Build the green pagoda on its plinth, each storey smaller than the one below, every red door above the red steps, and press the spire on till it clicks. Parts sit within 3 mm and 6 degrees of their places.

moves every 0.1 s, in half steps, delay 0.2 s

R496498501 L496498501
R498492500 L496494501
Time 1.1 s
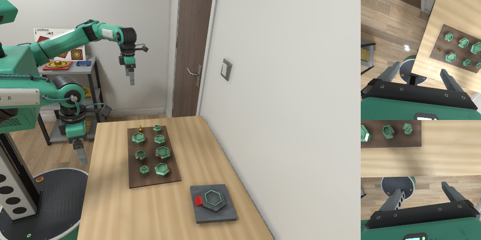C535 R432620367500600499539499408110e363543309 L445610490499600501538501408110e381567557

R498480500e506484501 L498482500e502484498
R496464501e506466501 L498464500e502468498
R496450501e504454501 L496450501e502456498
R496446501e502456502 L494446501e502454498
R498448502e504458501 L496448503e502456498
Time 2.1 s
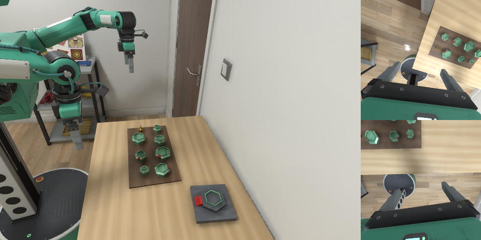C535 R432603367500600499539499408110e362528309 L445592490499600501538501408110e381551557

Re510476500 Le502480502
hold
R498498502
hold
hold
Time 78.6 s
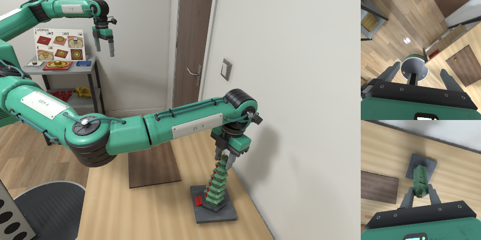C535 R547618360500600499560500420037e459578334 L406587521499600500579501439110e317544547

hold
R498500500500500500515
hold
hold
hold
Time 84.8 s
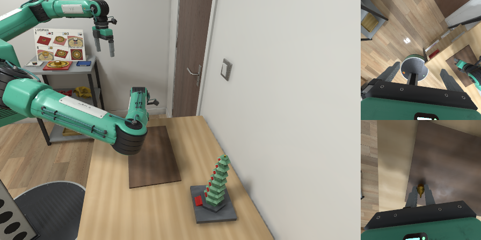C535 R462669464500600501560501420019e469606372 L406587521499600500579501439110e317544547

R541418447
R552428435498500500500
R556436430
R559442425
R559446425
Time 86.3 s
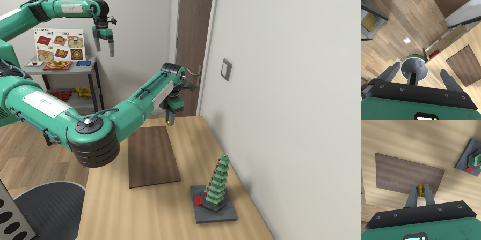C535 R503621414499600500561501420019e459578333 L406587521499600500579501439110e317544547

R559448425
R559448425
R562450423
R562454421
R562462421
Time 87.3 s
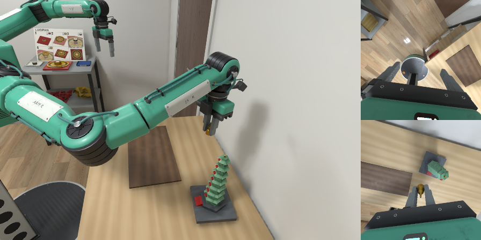C535 R536599373500600500561500420019e459577333 L406587521499600500579501439110e317544547

R528518464e510500518 Le506502497
R513520481
R503512493
hold
hold
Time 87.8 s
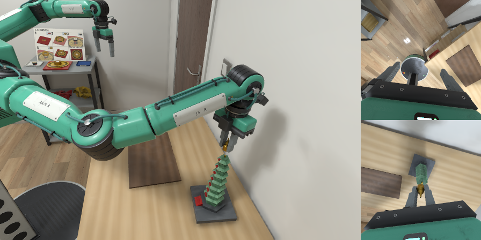C535 R547603360500600500560500420019e461577338 L406587521499600500579501439110e317544547

hold
hold
hold
R494496501
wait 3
R498500498
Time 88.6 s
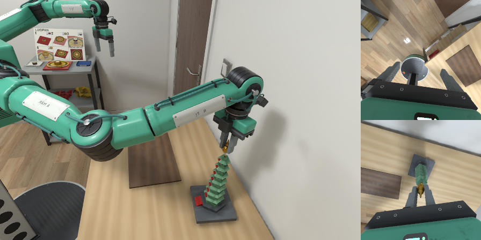C535 R547603360501600499560499420019e461577337 L406587521499600500579501439110e317544547

R498504498500500502500
R500506498
R500508498
R498508498
R496506501502500500500
R496506501
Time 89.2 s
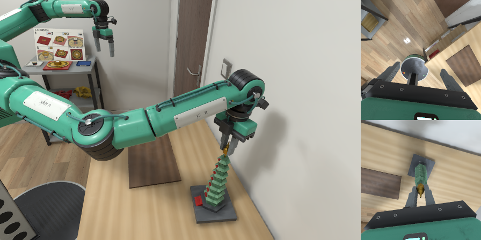C535 R548605360499600500560500420019e461578338 L406587521499600500579501439110e317544547

R498506498
R496506499
R496506499
R496506499
R496506499
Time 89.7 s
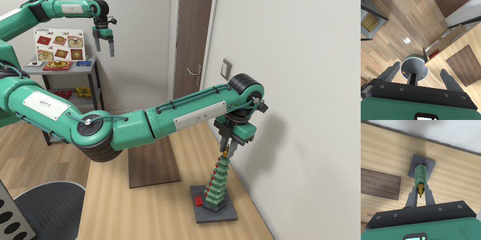C535 R548608360499600501560501420019e461578337 L406587521499600500579501439110e317544547

R496504499
hold
R496500501
hold
hold
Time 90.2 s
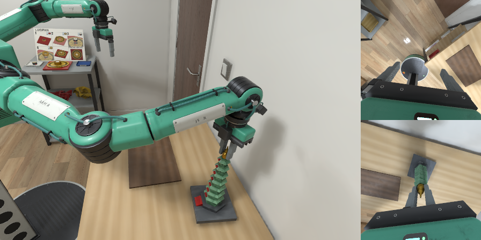C535 R548609360500600501560501420019e461578336 L406587521499600500579501439110e317544547

hold
R498502498
R498508498
R498510500
R500512500
R500514500
R500514498
R500514498
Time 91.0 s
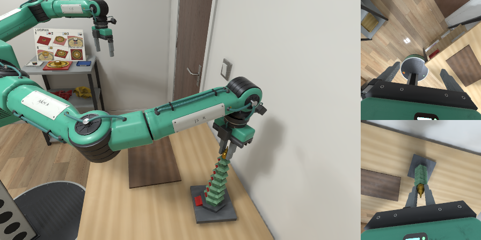C535 R548610360500600501560501420019e461578337 L406587521499600500579501439110e317544547

hold
R500514500
hold
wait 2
R498512500
hold
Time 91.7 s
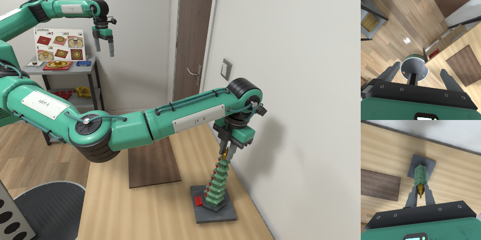C535 R548610360500600501560501420019e461578337 L406587521499600500579501439110e318544547

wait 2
R498508500
R498504500
R498502500
R496500499
hold
R496498499
hold
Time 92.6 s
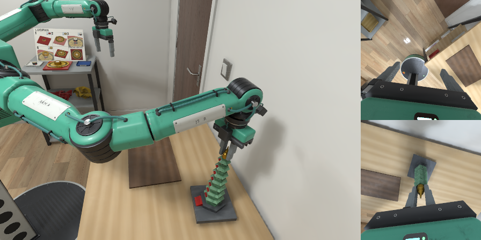C535 R548610360499600501560501420019e461578337 L406587521499600500579501439110e317544547

R496498501
hold
hold
R496496499500500500521
hold
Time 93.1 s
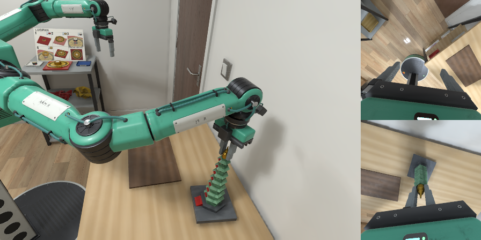C535 R548610360499600500560501420019e461578336 L406587521499600500579501439110e317544547

R496498501
R496498501
hold
R496486499
R496472499
R496452501
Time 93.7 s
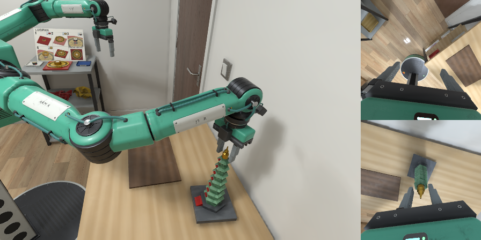C535 R548610360499600500560501420040e461578336 L406587521499600500579501439110e317544547

R496438501
R485442505
R465456507
R439474510
R417484514
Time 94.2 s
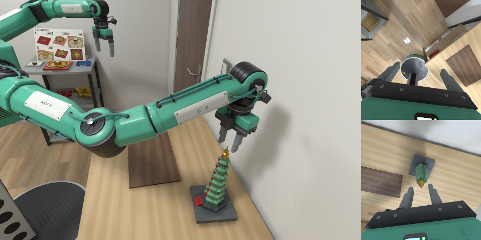C535 R547599360499600501560501420040e462577340 L406587521499600500579501439110e317544547

R404492519
R400496522
R408498520
R422498517500500502500e464492460
R443498511e477500476
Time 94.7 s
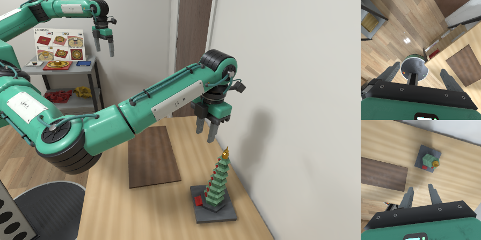C535 R527595364500600500560500420040e450572322 L406587521499600500579501439110e317544547

R461498508e487498488
R476500505
hold
hold
hold
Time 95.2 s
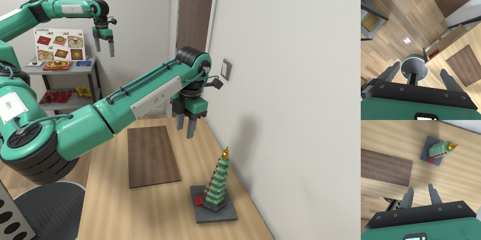C535 R514595367500600500560500420040e443570315 L406587521499600500579501439110e317545547

hold
hold
hold
hold
hold
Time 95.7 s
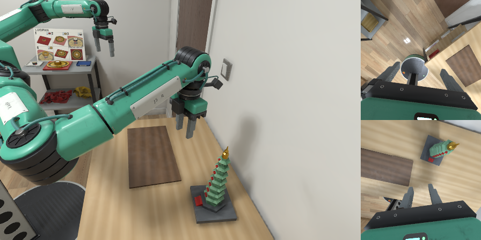C535 R513595367499600500560500420040e443570315 L406587521499600500579501439110e317545547

hold
hold
hold
hold
hold
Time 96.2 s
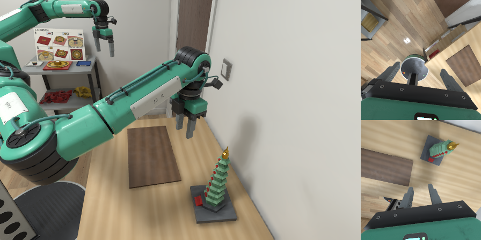C535 R513595367499600500560500420040e443570315 L406587521499600500579501439110e317545547

done
